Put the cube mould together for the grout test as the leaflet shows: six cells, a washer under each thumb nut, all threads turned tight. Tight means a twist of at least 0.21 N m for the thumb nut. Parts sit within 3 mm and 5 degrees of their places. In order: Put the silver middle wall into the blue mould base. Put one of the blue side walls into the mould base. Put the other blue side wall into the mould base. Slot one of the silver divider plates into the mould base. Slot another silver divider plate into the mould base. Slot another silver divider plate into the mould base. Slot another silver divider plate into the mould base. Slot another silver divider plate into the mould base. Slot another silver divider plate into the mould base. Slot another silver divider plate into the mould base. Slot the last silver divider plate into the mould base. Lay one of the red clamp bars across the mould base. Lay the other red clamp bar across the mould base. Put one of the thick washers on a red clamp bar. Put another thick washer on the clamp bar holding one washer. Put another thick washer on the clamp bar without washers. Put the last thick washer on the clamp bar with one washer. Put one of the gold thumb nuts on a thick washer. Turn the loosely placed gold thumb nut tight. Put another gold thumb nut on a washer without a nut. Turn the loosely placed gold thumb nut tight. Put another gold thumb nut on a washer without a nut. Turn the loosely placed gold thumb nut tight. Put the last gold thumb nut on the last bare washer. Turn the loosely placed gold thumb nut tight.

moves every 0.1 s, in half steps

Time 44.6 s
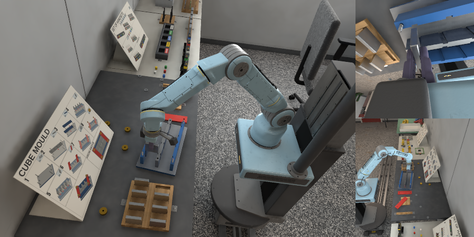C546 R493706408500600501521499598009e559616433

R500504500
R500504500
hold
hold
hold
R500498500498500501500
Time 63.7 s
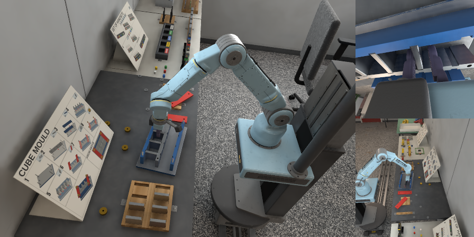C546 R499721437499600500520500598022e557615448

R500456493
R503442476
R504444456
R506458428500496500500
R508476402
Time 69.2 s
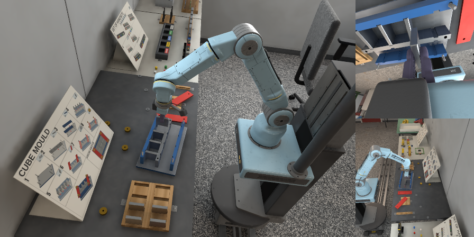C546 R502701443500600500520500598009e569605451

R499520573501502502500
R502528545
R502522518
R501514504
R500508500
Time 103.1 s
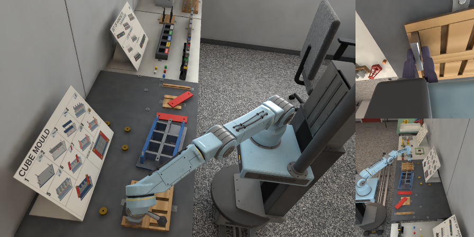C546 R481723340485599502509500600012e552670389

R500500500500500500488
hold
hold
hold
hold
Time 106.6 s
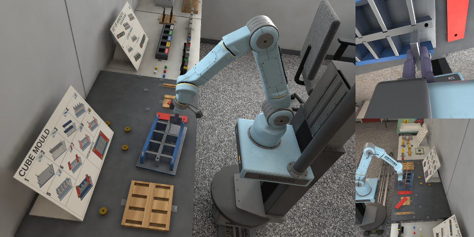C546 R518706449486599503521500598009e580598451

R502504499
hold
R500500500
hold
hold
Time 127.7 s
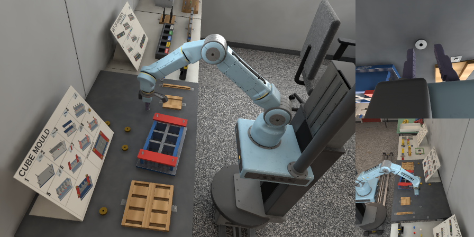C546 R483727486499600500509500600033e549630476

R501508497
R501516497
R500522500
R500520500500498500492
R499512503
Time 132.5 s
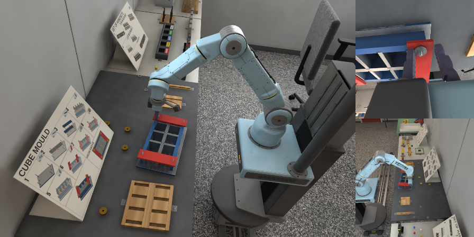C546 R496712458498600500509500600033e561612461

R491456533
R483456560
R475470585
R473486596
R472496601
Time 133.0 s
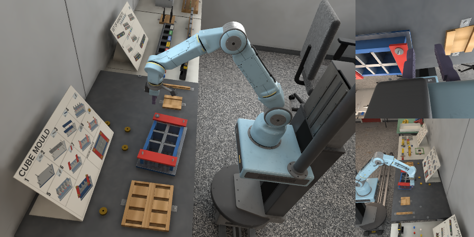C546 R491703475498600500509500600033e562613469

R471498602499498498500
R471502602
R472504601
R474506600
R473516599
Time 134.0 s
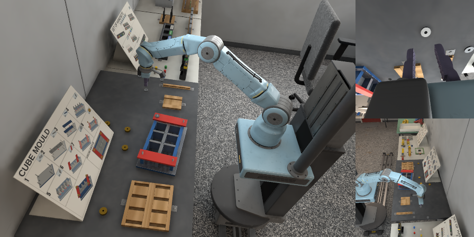C546 R478720523499600499508501600033e549642494

R497552514502500499500
R499524506
hold
R500500500
hold
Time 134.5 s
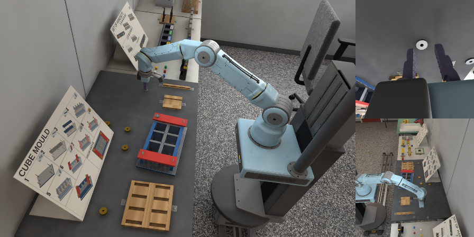C546 R477727525500600500508500600033e547647496

R500502500
R502508499
R503516501
R501520502
R501520502500500500491
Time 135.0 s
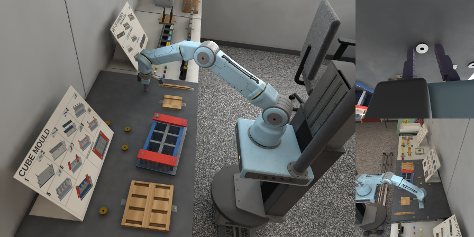C546 R477730525500600500509500600033e546648496

R501514502
R499506503
R499500503
hold
R500500500500500500476
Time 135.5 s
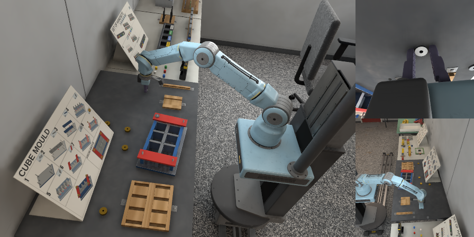C546 R477731525500600500508500600022e546649496

R500500500
hold
hold
hold
hold
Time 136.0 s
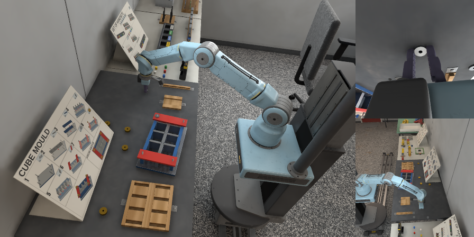C546 R477731525500600500508500600020e546649496

R502482496
R508462490
R522450468
R539450444
R550456427500500500500e542410469
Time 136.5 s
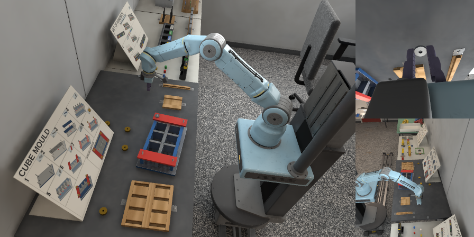C546 R484721517499600500509500600020e551637492

R554464419
R556472418
R556476416
R557476417
R558476414
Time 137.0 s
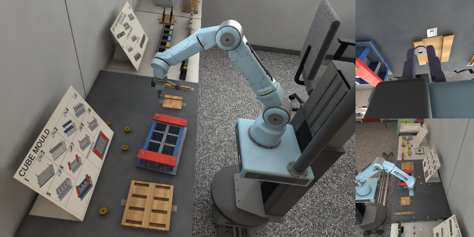C546 R499714494499600500508500600020e562616481

R558474414
R556476416
R556476416
R556476416
R557476417
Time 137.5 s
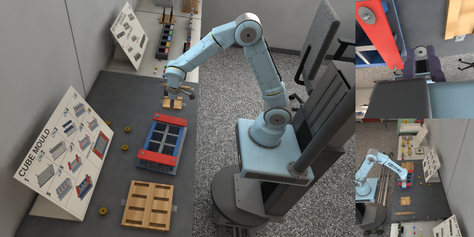C546 R515707470499600500508500600020e574603468

R557478417
R554482419
R547492424
R532508444500500500500
R516522467
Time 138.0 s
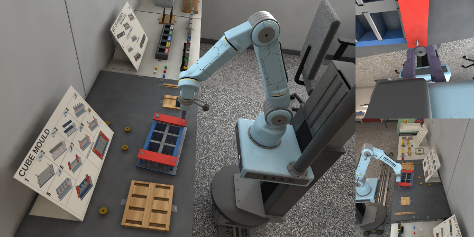C546 R527706452499600501508500600020e583596458

R505522487
R502516496
R500508500
R500504500
R500502500
hold
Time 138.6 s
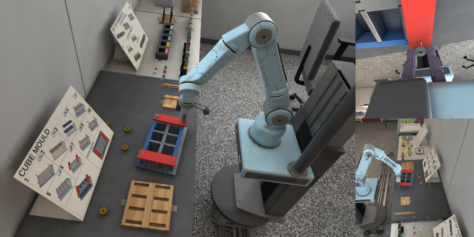C546 R527709451499600500508500600020e581597457

hold
hold
R498502501501502502500
R498504501503502501500
R500508500
R500510500
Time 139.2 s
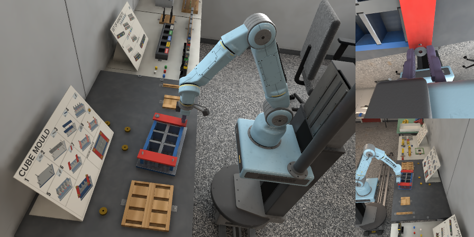C546 R527710451499600501509499600020e580598456

R500512500
R500512500
R500512500
R500510500
R500506500
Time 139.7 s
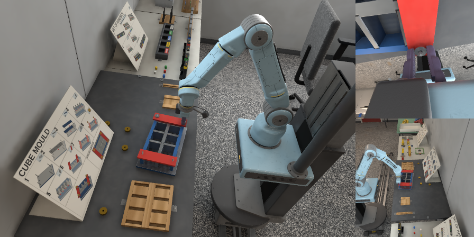C546 R527713451499600501509499600020e578599456

R502504499500500500513
hold
hold
hold
hold
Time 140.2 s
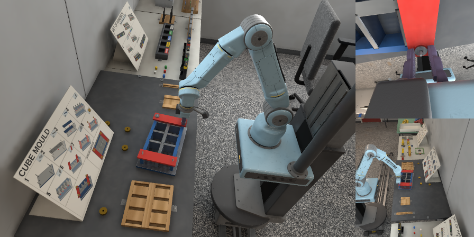C546 R527714451499600501509499600027e577599456

hold
hold
hold
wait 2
R498486501
R496472505
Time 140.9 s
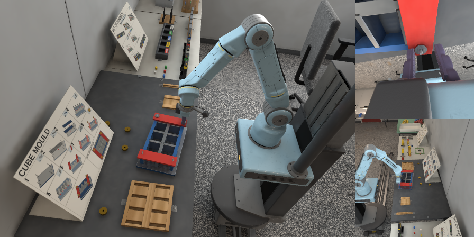C546 R527712451499600501509499600033e578599456

R493470524
R485478549
R479490575
R476498592
R471502600
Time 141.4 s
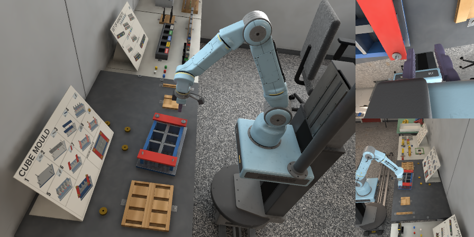C546 R522708469499600501509499600033e579599464

R471502600
R471504600
R471504600498500501500
R471504600
R471504600500500500500
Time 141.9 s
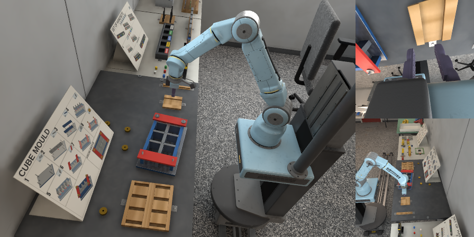C546 R514708496499600500509500600033e574605478

R471504600e485534556
R473504599
R473504599
R472504597
R472504597
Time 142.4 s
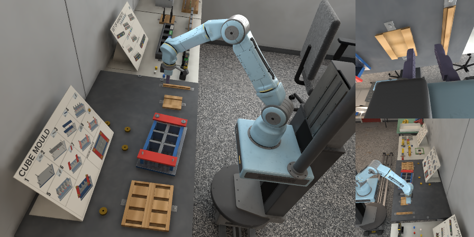C546 R507709523500600501509499600033e570615493

R470506598
R472518597
R473532591500498500500
R478552578
R484566562
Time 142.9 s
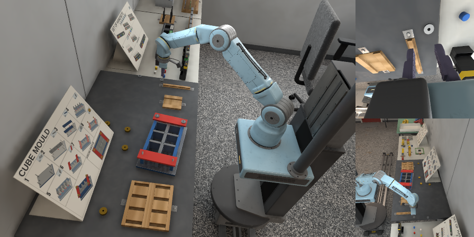C546 R500718547500600500508500600033e563633506

R489562537
R494548516
R498526504
hold
hold
hold
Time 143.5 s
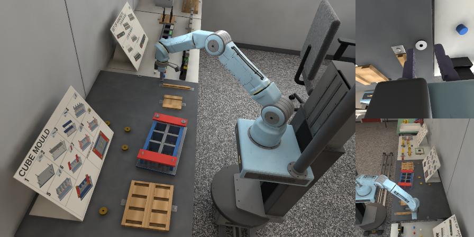C546 R498727551500600501508500600033e560641510

R502508499
R503518498
R502522499
R500520500498502501491
R501512502
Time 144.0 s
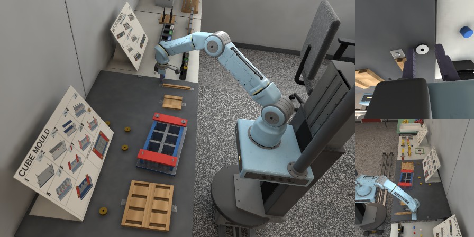C546 R499731551499600500509500600032e559643511

R501506504500500500500
hold
hold
R500500500500500500476
hold
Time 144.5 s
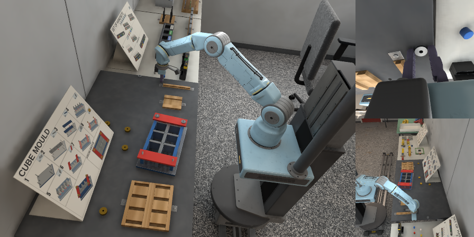C546 R499731551499600500509500600020e559644512

hold
hold
hold
hold
R499482496
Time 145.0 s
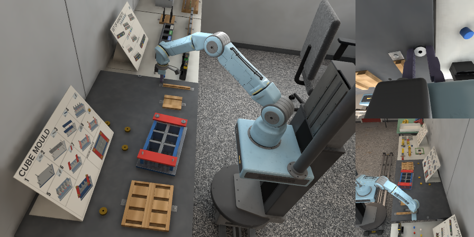C546 R499731551499600500509500600019e559644512

R499460488
R497442463
R495440436
R492452414
R491468402
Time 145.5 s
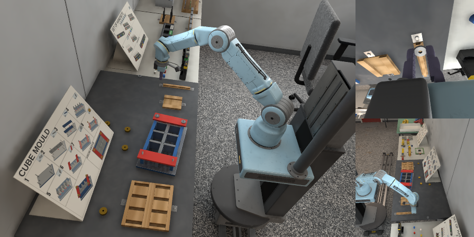C546 R498718538499600500509500600019e561631503

R489480396
R489484396
R490488397
R491488395
R491488395
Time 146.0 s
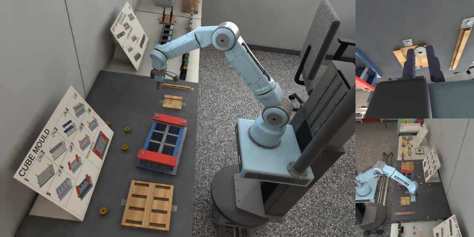C546 R495714510499600500509500600019e561621487

R489488396e498478451
R489488396e497482453
R491486395
R491488395
R490488397
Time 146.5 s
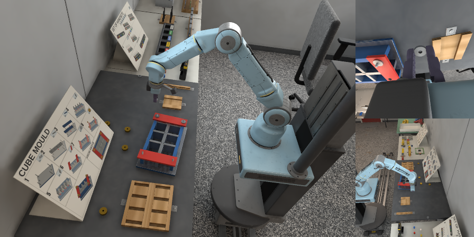C546 R492711481499600500509500600019e560616473

R489488396
R491488395
R491488395
R491488395
R489488396499498498500
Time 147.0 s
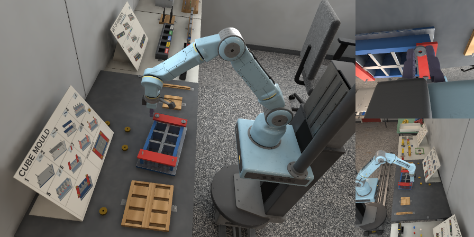C546 R490707453499600500509500600019e559614458

R489488396
R491488395
R491488395
R491490395
R490490397
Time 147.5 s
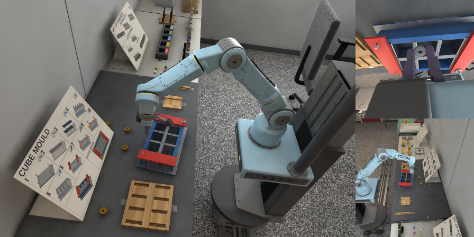C546 R487704424500600500508500600019e556617443

R490494400
R490502407
R489516435501500502500
R490524464
R491522484
